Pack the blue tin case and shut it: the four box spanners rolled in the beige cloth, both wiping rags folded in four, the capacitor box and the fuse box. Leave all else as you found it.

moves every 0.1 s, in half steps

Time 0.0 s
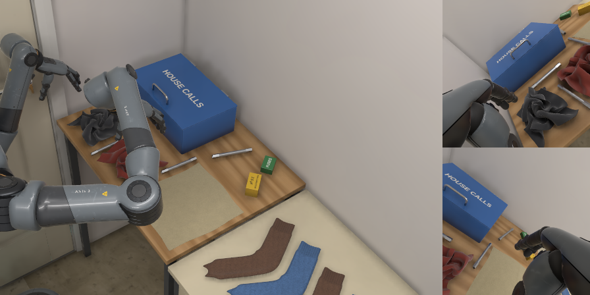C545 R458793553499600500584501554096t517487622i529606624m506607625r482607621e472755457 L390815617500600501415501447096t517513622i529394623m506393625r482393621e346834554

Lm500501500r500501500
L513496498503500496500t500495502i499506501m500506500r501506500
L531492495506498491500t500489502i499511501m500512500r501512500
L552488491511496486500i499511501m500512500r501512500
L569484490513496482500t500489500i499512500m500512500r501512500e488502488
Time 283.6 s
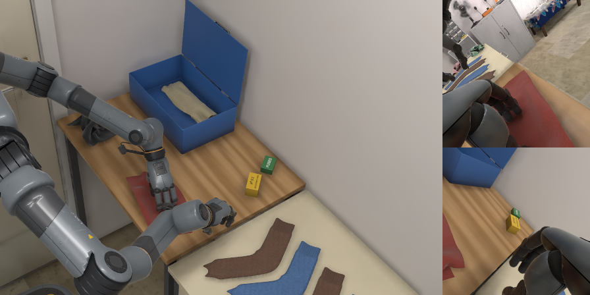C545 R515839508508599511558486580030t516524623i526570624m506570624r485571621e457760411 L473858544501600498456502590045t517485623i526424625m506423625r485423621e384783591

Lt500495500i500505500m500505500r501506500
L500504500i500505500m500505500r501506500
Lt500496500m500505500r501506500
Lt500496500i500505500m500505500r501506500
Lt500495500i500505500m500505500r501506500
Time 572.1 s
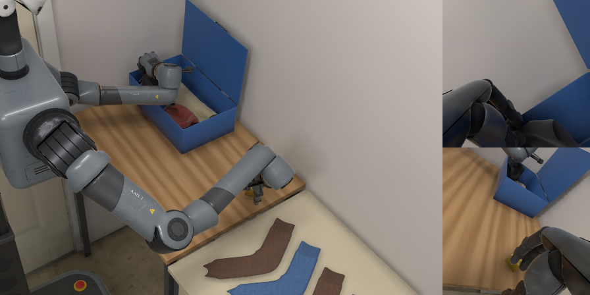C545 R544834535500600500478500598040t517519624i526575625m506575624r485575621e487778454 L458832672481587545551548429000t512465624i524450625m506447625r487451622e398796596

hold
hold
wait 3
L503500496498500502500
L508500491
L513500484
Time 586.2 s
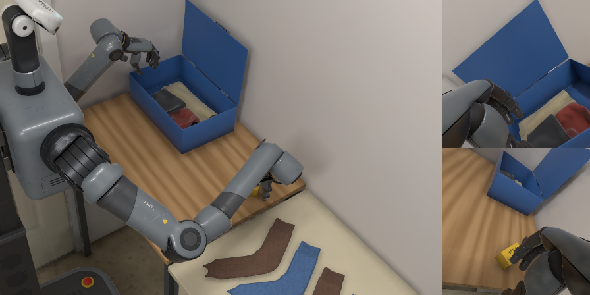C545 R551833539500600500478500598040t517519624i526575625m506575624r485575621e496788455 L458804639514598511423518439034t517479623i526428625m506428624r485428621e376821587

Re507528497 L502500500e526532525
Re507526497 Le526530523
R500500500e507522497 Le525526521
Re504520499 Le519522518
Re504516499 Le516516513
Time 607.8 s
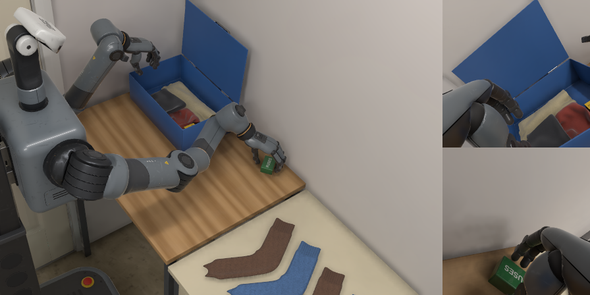C545 R560856590515599495595484472053t517512624i527581625m506582624r484582621e488796519 L458804639514598511423517439034t517479623i526428625m506428624r485428621e384831594

R500500498
Rt500503500i500497500m500497500r500497500
Rt500506500i500495500m500495500r500495500
Rm500495500
Rt500505500i500495500m500495500r500495500
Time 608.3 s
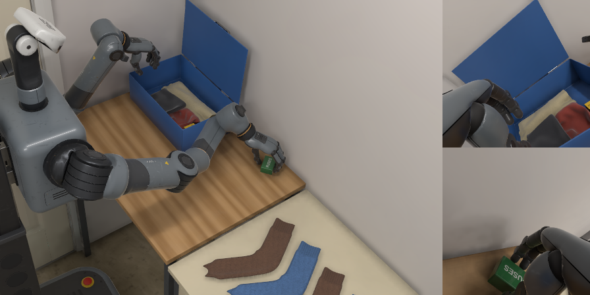C545 R560856590515599495595484472043t517517624i526577625m506577624r485577621e488796518 L458804639514598511423517439034t517479623i526428625m506428624r485428621e384831594

Rt500504500i500495500m500495500r500495500
Rt500504500m500495500r500495500
Rt501500500i500495500m500495500r500495500
Rt500502500i500499500m500500499r500495500
Rt501508498i500497499m500500499
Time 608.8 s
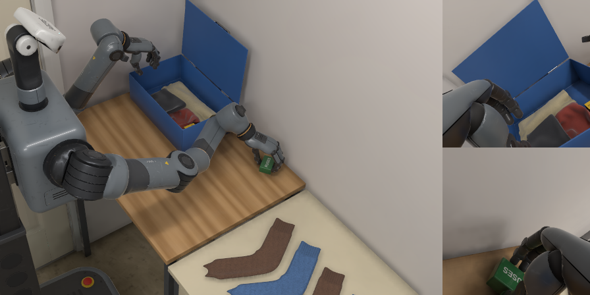C545 R560856590515599495595484472039t517518624i526573625m506573624r485571621e488796518 L458804639514598511423517439034t517479623i526428625m506428624r485428621e384831594

Rt501514497i500496499m500499499r500498499
Rt501515497i500494499m500497500
Rt500513498i499493499m500496500
hold
Rr500499500
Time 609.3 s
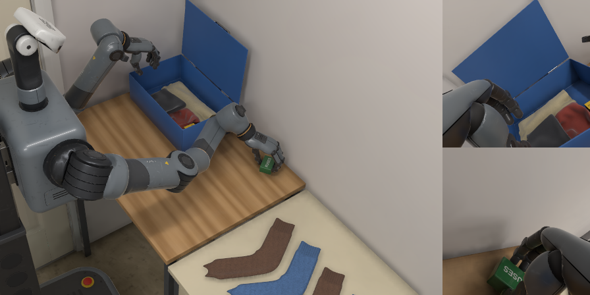C545 R560856590515599495595484472036t517520623i526573624m506572625r485571621e488796518 L458804639514598511423517439034t517479623i526428625m506428624r485428621e384831594

hold
R500496500m500497499
R498486500e511492494
R496470499
R494454501
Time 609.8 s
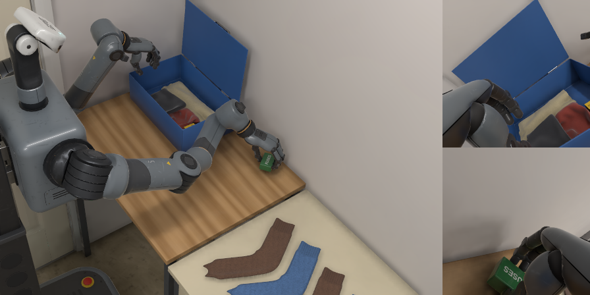C545 R559852590516599496595484472036t517520623i526573624m506573624r485572621e490795517 L458804639514598511423517439034t517479623i526428625m506428624r485428621e384831594

R487446502500498502500
R479444504500492502500
R472446507500484500500
R466450508498480500500
R462454509498480502500
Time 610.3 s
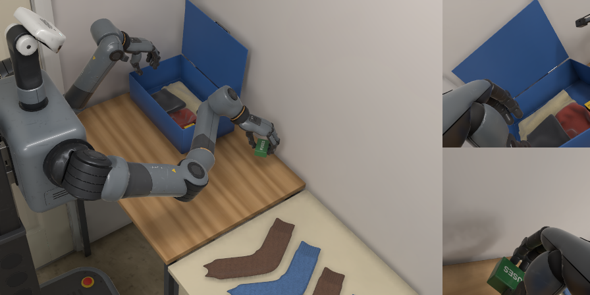C545 R552837591516599497597484484036t517520623i526573624m506573624r485572621e495794509 L458804639514598511423517439034t517479623i526428625m506428624r485428621e384831594

R461456511498480502500
R461454511498480500500e516490480
R461456515498478500500
R460460519498478502500
R459468525498474502500
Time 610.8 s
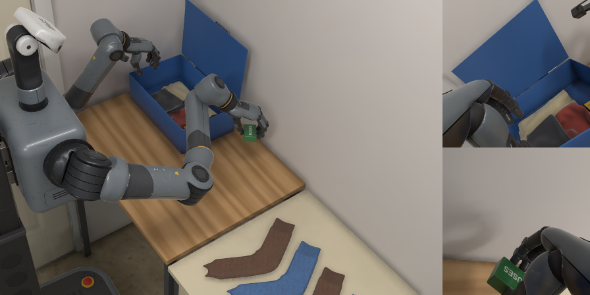C545 R541825596516599499599484505036t517520623i526573624m506573624r485572621e499793505 L458804639514598511423517439034t517479623i526428625m506428624r485428621e384831594

R456476533498470500500
R455482539498468500500
R456486541498470500500
R458488541498470500500
R458488541498470502500e500488510
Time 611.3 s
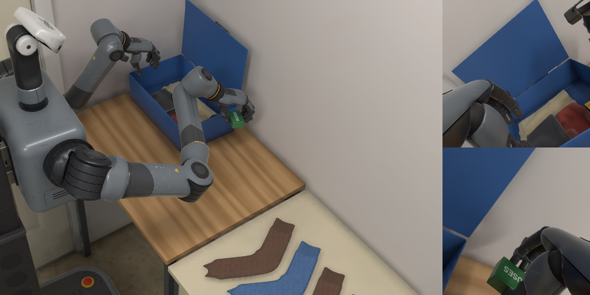C545 R531821606517599501594484531036t517520623i526573624m506573624r485572621e499792507 L458804639514598511423517439034t517479623i526428625m506428624r485428621e384831594

R458488543498468502500e502484513
R458490543498470500500
R461496546500478500500
R467502549500488500500
R469506551500492500500
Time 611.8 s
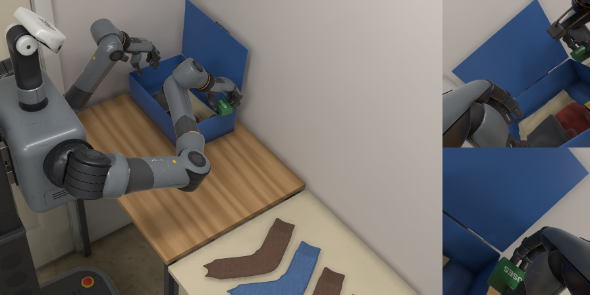C545 R519820620516599503584485552036t517520623i526573624m506573624r485572621e497789513 L458804639514598511423517439034t517479623i526428625m506428624r485428621e384831594

R468506553502492500500
R469508551502492500500
R471506550500492500500
R476506543500494500500
R482504531502494498500e486490524
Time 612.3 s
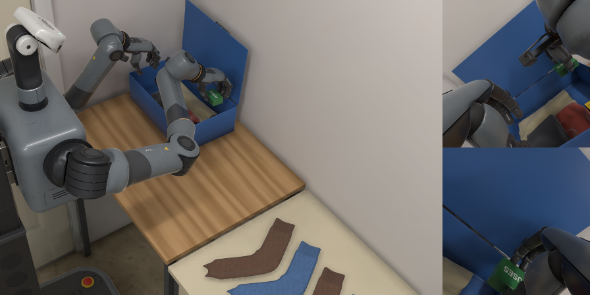C545 R511822633515599505580485558036t517520623i526573624m506573624r485572621e489786525 L458804639514598511423517439034t517479623i526428625m506428624r485428621e384831594

R489502516e494494511
R497498504e499496504
hold
hold
R500508500
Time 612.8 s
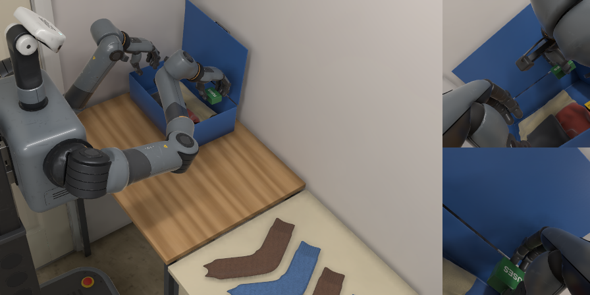C545 R511822634516599506579484559036t517520623i526573624m506573624r485572621e489785526 L458804639514598511423517439034t517479623i526428625m506428624r485428621e384831594

R502518500
R502528498
R502532498
R502536498
R502536498
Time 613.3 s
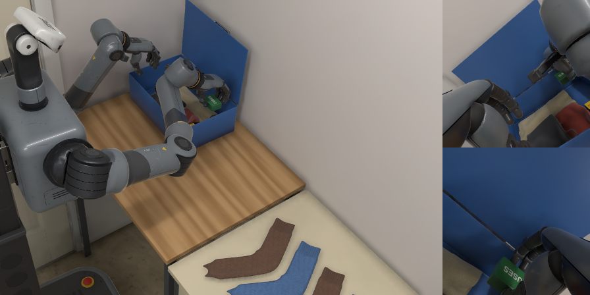C545 R511831634516599506579484559036t517520623i526573624m506573624r485572621e487788525 L458804639514598511423517439034t517479623i526428625m506428624r485428621e384831594

R502536498
R502536500
R502536498
R500534500t500513498m500496499r500498499
R502534498
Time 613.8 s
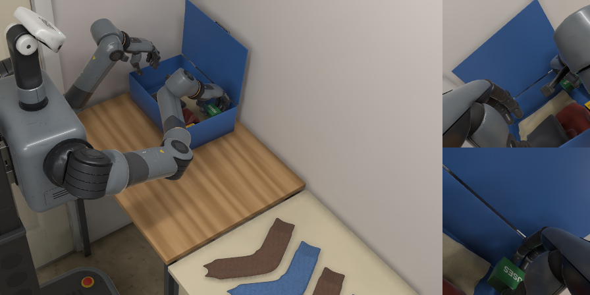C545 R512841634516599506579484559036t516520624i526573624m506573624r485572621e485792525 L458804639514598511423517439034t517479623i526428625m506428624r485428621e384831594

R502534498
R502536498
R500534500e495504505
R500528500
R502520500
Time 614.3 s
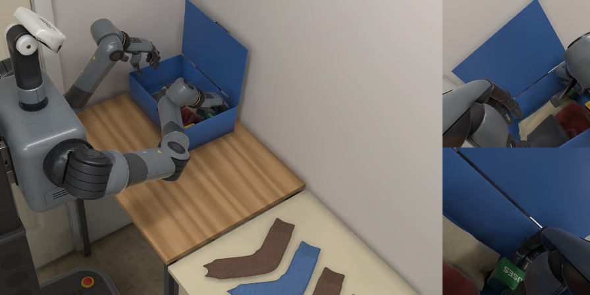C545 R512850634516599506579484559036t516520624i526573624m506573624r485572621e483794526 L458804639514598511423517439034t517479623i526428625m506428624r485428621e384831594

hold
R500502500
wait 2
R500504498
R500508498i500494499m500496498r500499500
R502510498
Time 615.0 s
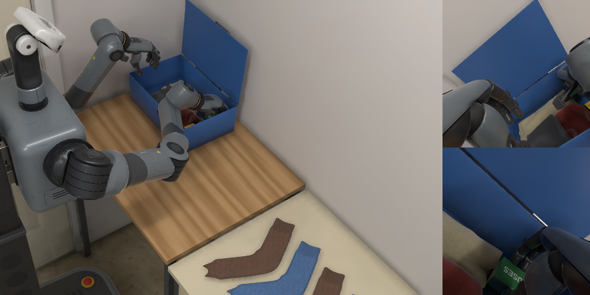C545 R512851634516599506579484559036t516520624i526573624m506572624r485572621e482795526 L458804639514598511423517439034t517479623i526428625m506428624r485428621e384831594

R500512500
R500514500502500502500
R500514500
R500512498
R500508498
